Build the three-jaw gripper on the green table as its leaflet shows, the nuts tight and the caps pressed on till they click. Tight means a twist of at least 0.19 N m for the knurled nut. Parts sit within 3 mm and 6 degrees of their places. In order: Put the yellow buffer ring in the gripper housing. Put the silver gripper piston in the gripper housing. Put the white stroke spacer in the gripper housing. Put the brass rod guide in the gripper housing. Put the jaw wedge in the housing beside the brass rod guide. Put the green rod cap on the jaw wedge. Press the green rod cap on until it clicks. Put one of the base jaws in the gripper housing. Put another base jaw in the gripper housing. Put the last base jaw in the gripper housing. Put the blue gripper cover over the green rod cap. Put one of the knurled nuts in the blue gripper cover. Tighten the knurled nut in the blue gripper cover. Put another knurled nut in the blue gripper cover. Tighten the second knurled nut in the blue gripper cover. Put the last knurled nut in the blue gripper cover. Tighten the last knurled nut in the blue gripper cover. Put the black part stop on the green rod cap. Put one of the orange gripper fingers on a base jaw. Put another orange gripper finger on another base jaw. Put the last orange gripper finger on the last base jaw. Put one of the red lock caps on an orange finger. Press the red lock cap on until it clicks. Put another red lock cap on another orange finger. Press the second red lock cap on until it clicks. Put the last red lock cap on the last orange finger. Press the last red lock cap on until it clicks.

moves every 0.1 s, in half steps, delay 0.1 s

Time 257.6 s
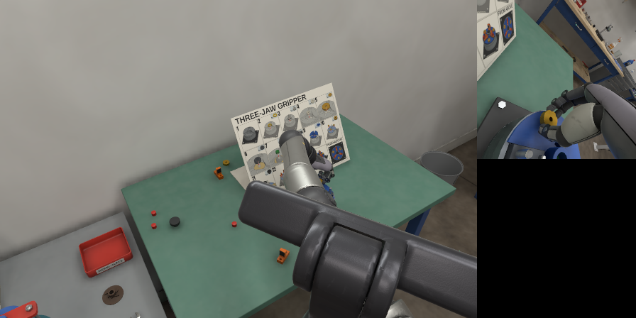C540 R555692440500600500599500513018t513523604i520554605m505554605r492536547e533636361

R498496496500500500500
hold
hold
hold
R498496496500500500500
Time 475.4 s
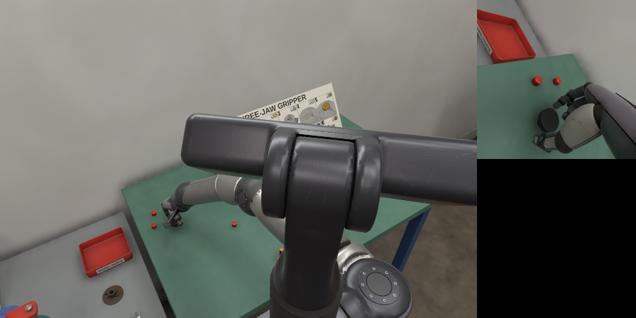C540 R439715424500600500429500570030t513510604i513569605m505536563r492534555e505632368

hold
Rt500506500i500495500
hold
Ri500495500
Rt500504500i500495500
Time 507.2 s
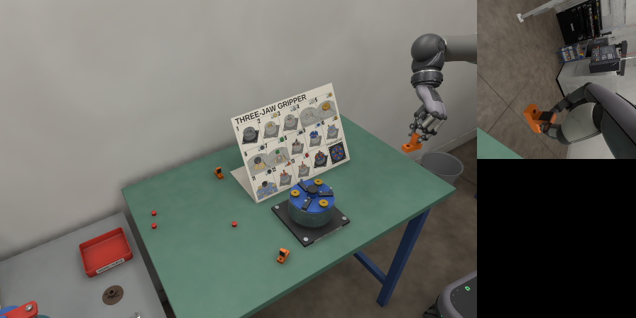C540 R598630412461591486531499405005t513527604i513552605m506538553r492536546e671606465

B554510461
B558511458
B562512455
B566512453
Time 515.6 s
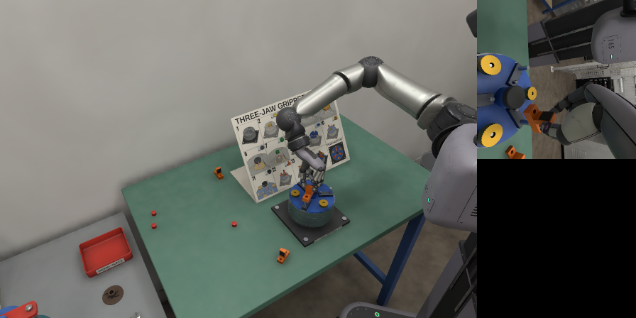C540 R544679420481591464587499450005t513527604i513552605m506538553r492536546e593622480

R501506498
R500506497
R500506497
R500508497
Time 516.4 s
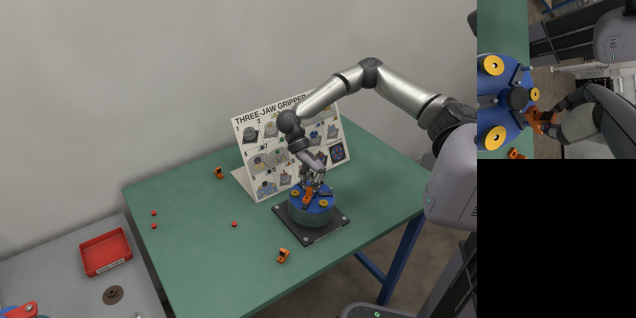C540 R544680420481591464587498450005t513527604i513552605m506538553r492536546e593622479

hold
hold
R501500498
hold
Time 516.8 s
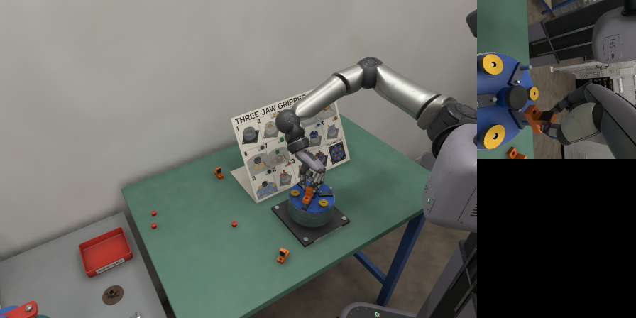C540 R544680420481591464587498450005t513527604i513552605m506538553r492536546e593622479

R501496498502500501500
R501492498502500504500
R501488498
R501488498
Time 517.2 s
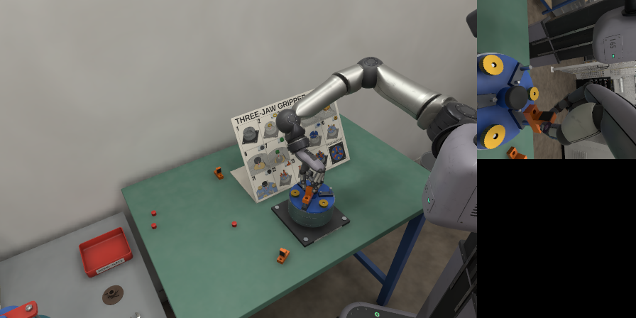C540 R544680420480591464587500450005t513527604i513552605m506538553r492536546e593622480

R501490496
hold
hold
hold
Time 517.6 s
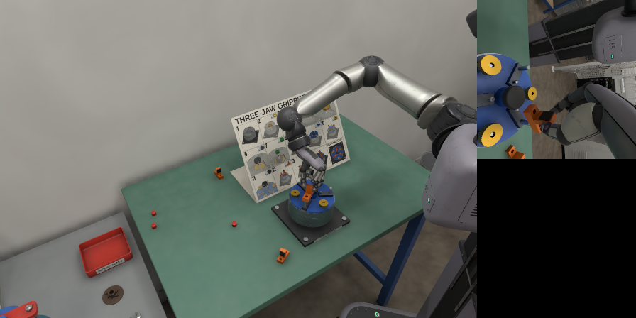C540 R544678420479591464587500450005t513527604i513552605m506538553r492536546e593621480

hold
hold
hold
R501500498
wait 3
R501502498500498497500
R501504498498498496500
R501506498
R501506498
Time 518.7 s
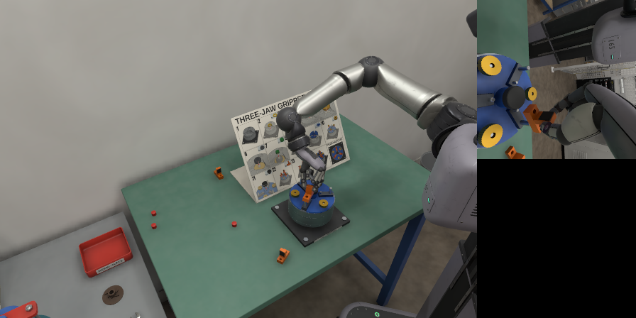C540 R544679420481591464587498451005t513527604i513552605m506538553r492536546e593622479

R501506498
hold
R500506497
R500508497
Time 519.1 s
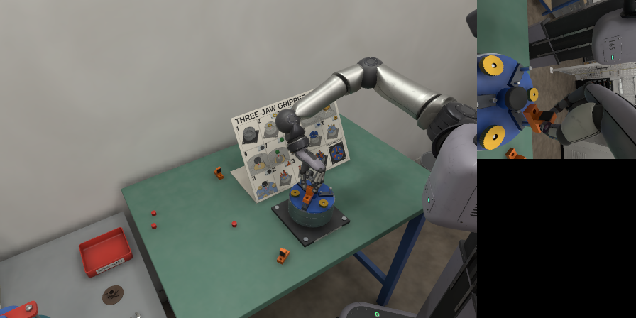C540 R544680420482591463587498451005t513527604i513552605m506538553r492536546e593622479

R500510497
R500512497
R500498497
hold
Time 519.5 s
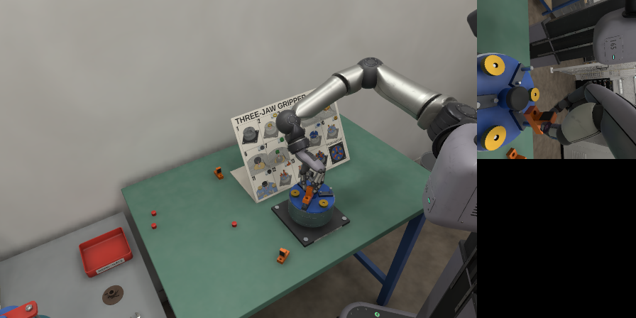C540 R544681421481591463587498451005t513527604i513552605m506538553r492536546e593622479

hold
hold
hold
hold
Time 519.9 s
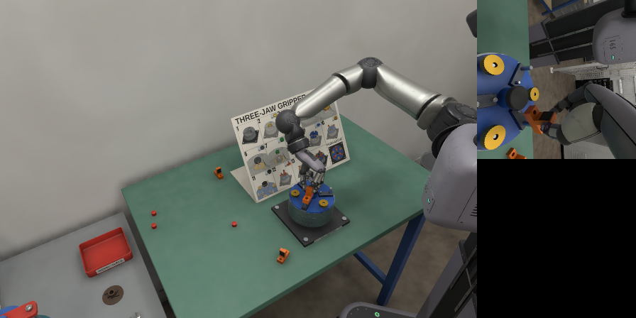C540 R544680420481591463587498451005t513527604i513552605m506538553r492536546e593622479

R500496497502500501500
R501492496
R503488497503500503500
R503488497
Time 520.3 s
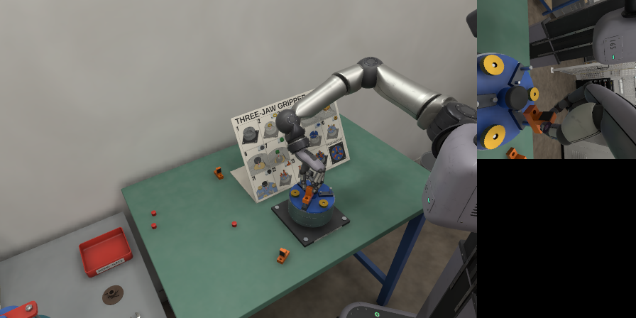C540 R544680420481591464587499451005t513527604i513552605m506538553r492536546e593622479

R501490498
hold
hold
hold
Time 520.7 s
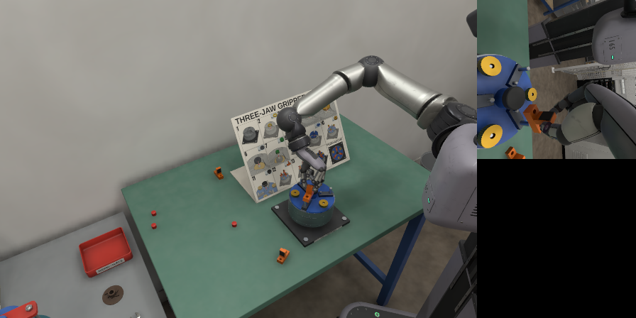C540 R544679420480591464587500451005t513527604i513552605m506538553r492536546e593621479

hold
R500500497497500497500
R497502497497500495500
R497504497
R500504497
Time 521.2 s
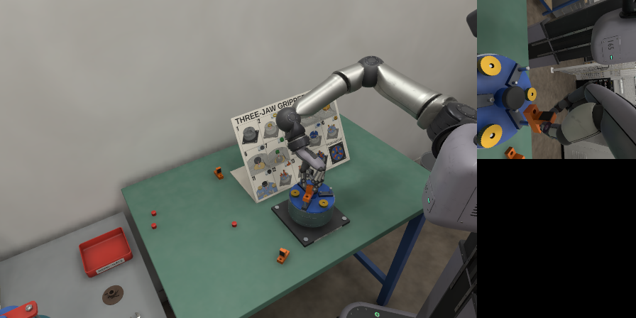C540 R544679420482591463587498451005t513527604i513552605m506538553r492536546e592622479

R500506497
R503506497
R501506498
R501506498
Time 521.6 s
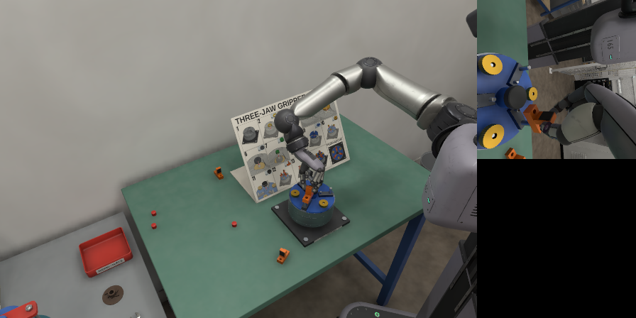C540 R544680420483591463587497451005t513527604i513552605m506538553r492536546e592622479

R500508497
R500510497
R500498497
hold
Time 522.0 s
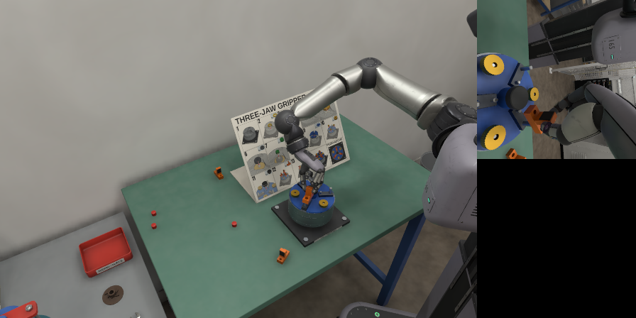C540 R544681420482591463587497451005t513527604i513552605m506538553r492536546e592622479

hold
hold
hold
hold
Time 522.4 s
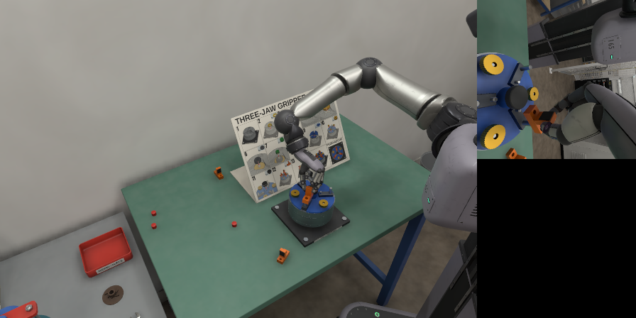C540 R544680420483591463587497451005t513527604i513552605m506538553r492536546e592622479

R500496497503500503500
R501490496503500505500
R503488497
R501488498
R501492498
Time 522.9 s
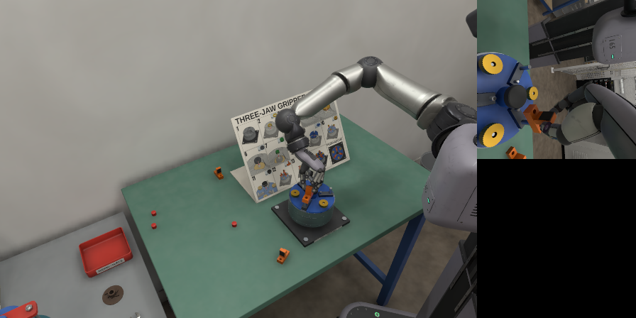C540 R544679420481591464587499451005t513527604i513552605m506538553r492536546e593621479

hold
hold
hold
R501498498501500498500
R501500498501500496500
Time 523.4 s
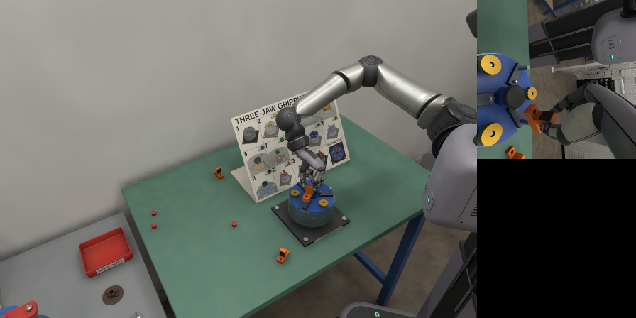C540 R544678420481591464587499451005t513527604i513552605m506538553r492536546e593621479

R501502498500500494500
R500504497
R500506497
R500506497
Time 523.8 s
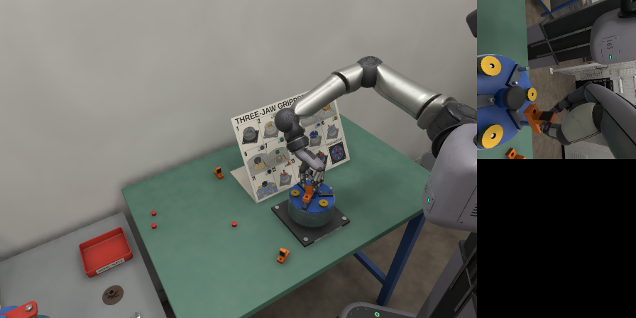C540 R544679420483592464587497451005t513527604i513552605m506538553r492536546e592621479

R503506497
R503506497
R503508497
R501510498
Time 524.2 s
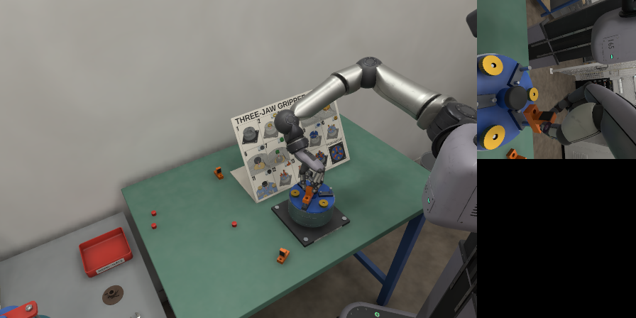C540 R544680420483592464587497451005t513527604i513552605m506538553r492536546e592622479

R500512497
R500498497
hold
hold
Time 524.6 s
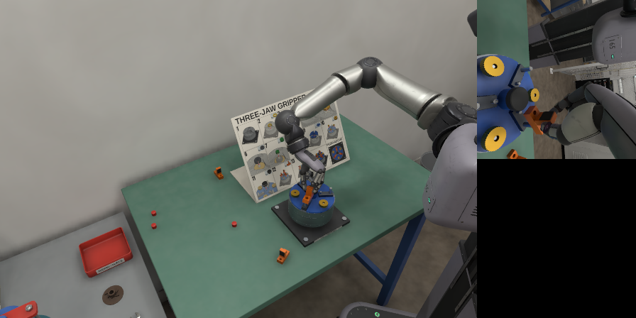C540 R544680420483592464587497451005t513527604i513552605m506538553r492536546e592622479

hold
hold
hold
R500496497502500504500
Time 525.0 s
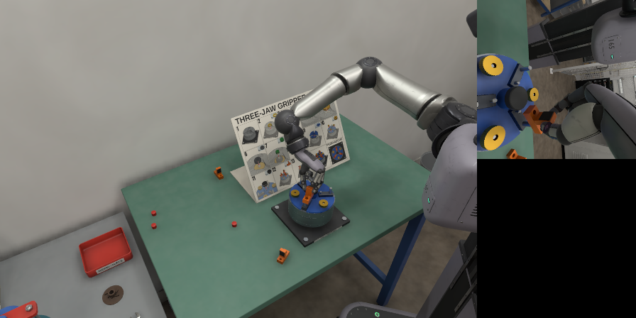C540 R544680420483592464587497451005t513527604i513552605m506538553r492536546e592622479

R500490497503500505500
R500488497
R501488498
hold
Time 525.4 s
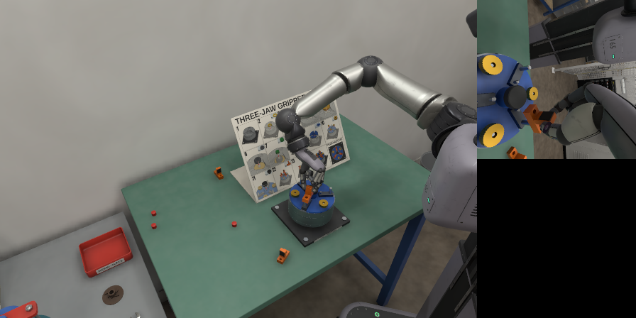C540 R544679420481592465587500451005t513527604i513552605m506538553r492536546e593621479

R501494498
hold
hold
hold
hold
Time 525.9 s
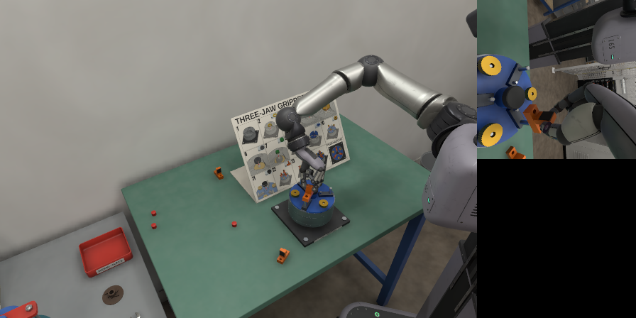C540 R544678420481592465587500451005t513527604i513552605m506538553r492536546e593620479

R499500502500500497500
R499502504497502495500
R499504504
R499504502
R500504500
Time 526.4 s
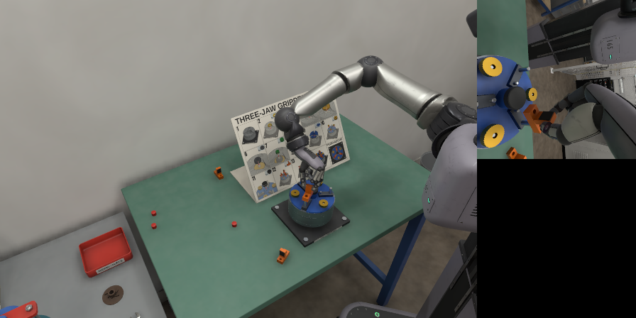C540 R544679421482592464587497451005t513527604i513552605m506538553r492536546e592621479

R501504498
R500504497
R500506497
R500506497
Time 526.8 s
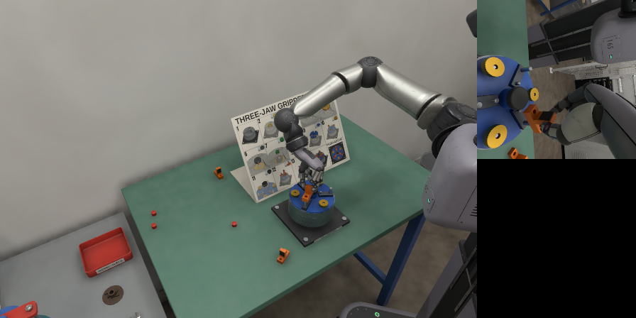C540 R544680421483592464587497450005t513527604i513552605m506538553r492536546e592622479

R503508497
R503508497
R501510498
R500508497
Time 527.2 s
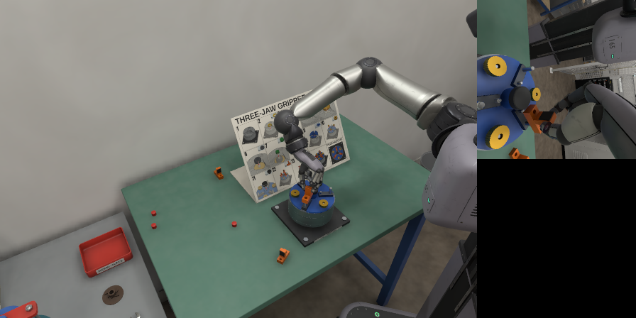C540 R544681421483592464587497450005t513527604i513552605m506538553r492536546e592622479

R500508497
R500506497
R501506498
R501504498
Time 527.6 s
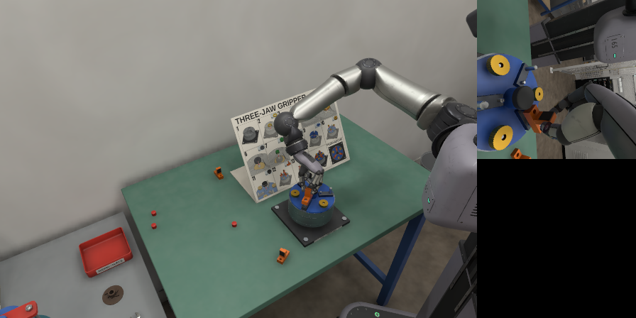C540 R544683421483592464587497450005t513527604i513552605m506538553r492536546e592623479

R501504498
R501506498
R500508497
R500508497
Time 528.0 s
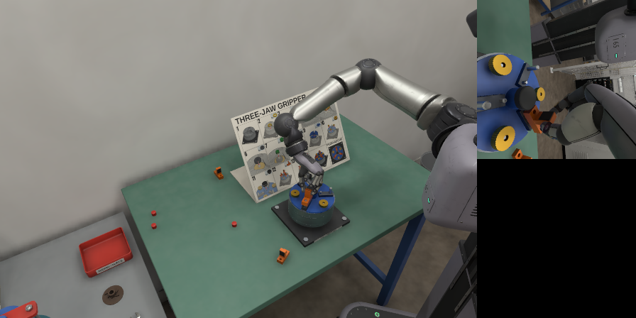C540 R544684421483592464587497450005t513527604i513552605m506538553r492536546e592623479

R500508497
R501506498
hold
hold
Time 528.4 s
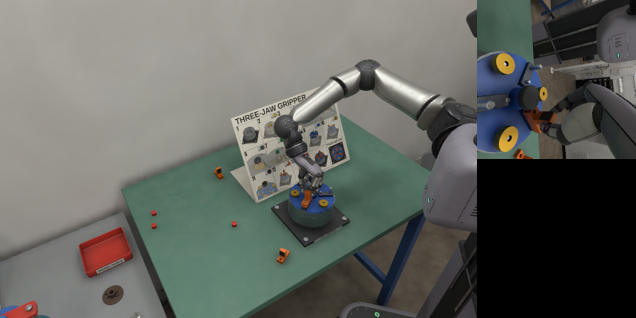C540 R544685421483592464587497451005t513527604i513552605m506538553r492536546e591624479

hold
Rt502511497i502489497
Rt501504499i501496499
Rt500499500i500501500
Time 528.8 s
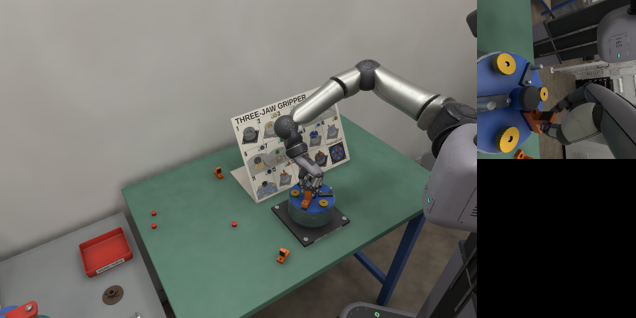C540 R544685421483592464587497451006t513527604i513553605m506538553r492536546e591624479

Rt500498500i500502500
Rt500497500i500503500
Rt500496500i500504500
Rt500494500i500505500m500499504r500499504
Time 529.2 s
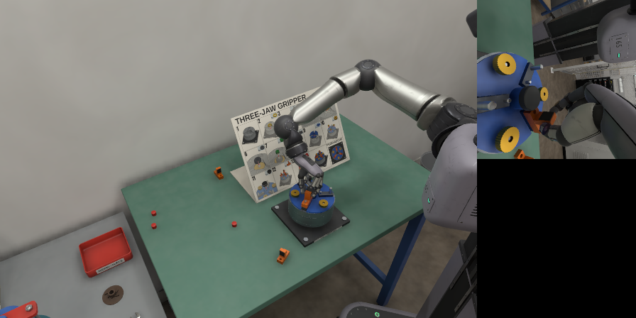C540 R544685421483592464587497450011t513524604i513556605m506538553r492536546e591624479

Rm500500505r500499505
Rt500496500m500500505r500500506
Rm500500505r500499505
Rm500500504r500499504
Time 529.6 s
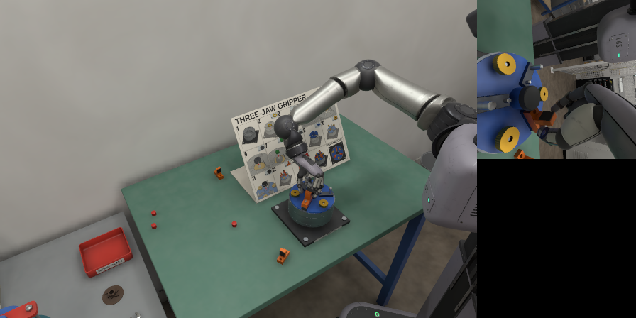C540 R544685421483592464587497450017t513519604i513560605m506537558r492535553e591624479

R500492497m500499504
R500484497m500500502
R500474497502500501500
R503466497
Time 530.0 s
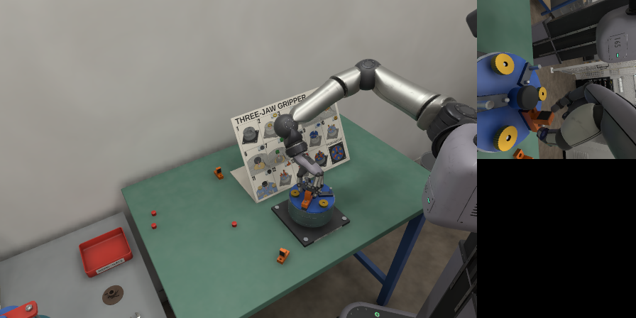C540 R543684421482592464587497450018t513518604i513560605m506537562r492534555e592623479

R503464497502498504500
R503466497
R503476497502500504500
hold
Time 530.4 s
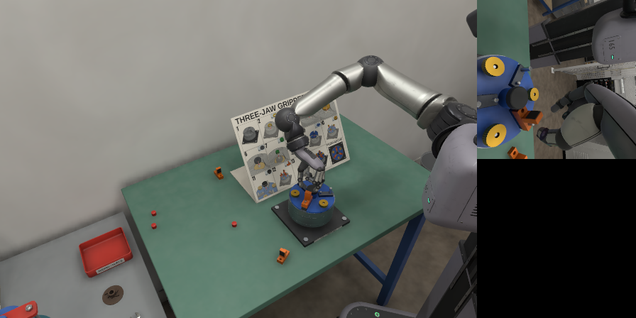C540 R544678421481592465587499451018t513518604i513560605m506537562r492534555e593620479

hold
hold
hold
R493486486503500497500
R483480473507502495500t500501500i500499500
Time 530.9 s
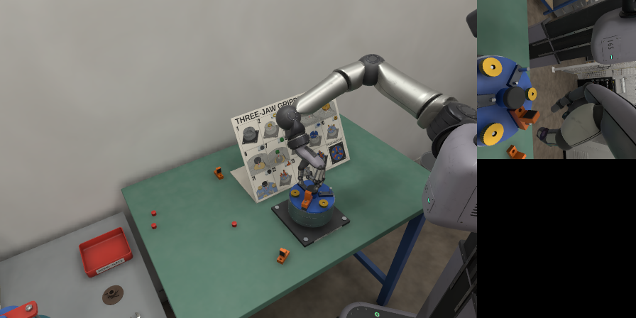C540 R544677421481592465587500451018t513518604i513560605m506537562r492534555e593620479

R466498448516504490500t500500501i499500500
R451528425524506487500
R442558410527506483500
R442574407527506483500
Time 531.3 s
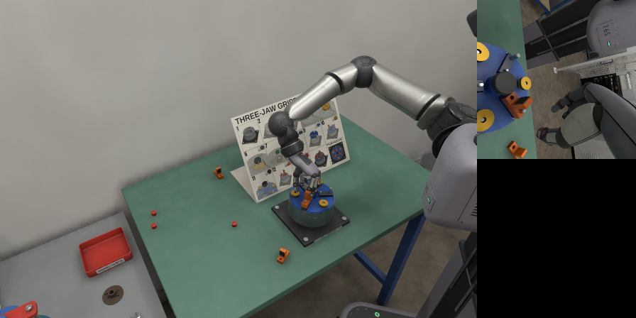C540 R537680411486596476586499448018t513518605i512560605m506537562r492534555e581618469

R444582408527506483500t500500499
R446584412526506485500e419552379
R449578418524506487500e430560376
R455572426523506488500
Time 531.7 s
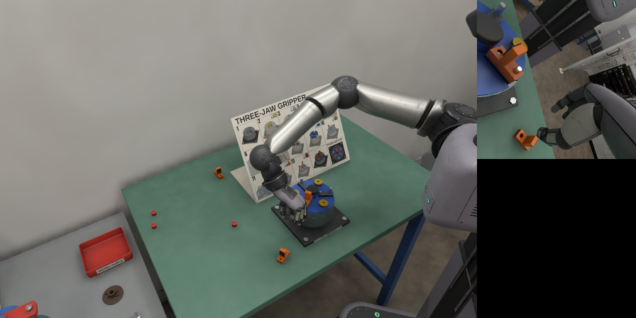C540 R528694397496599491584499446018t513518604i512560605m506537562r492534555e566626449

R467560443518506491500
R478546461512504495500
R490528478
hold
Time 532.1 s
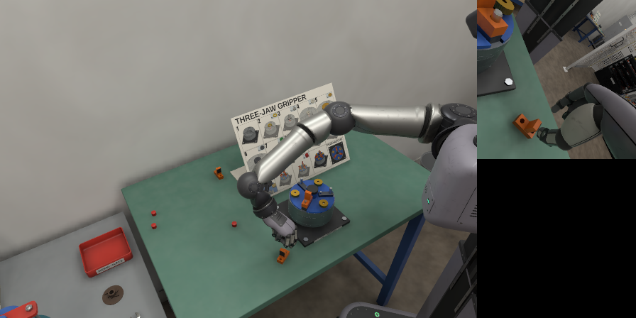C540 R523703390500600499582500443018t513518604i512560605m506537562r492534555e562633435

hold
hold
hold
R502510501
R502522504
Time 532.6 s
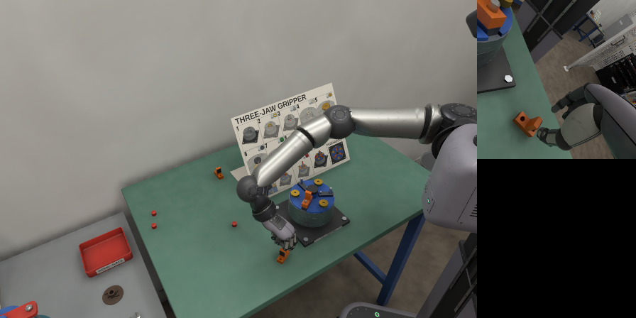C540 R523704390500600500582500443018t513518604i512560605m506537562r492534555e562634434

R502530504
R502530501
R501528498
R501524498
